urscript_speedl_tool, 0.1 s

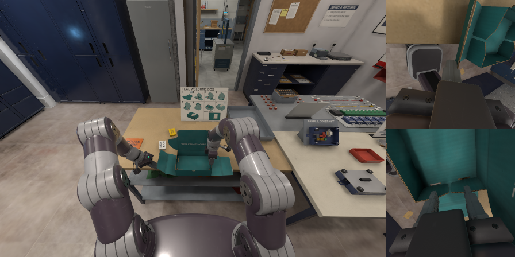R 114 712 459, 0 100 1, 3 -1 100, 53. L -222 718 409, 57 82 4, 82 -57 -1, 0. Base. Camera 1647, 0 69 72, 100 0 0

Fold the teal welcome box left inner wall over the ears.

speedl(in_tool([0.000, 0.000, 0.000, 0.00, 0.00, 0.00]), a=5) # right
rq_move(115) # right
speedl(in_tool([0.004, 0.203, -0.007, 0.00, 0.00, 0.00]), a=5) # left
rq_move(255) # left
set_base([0.000, 0.000, 0.00])
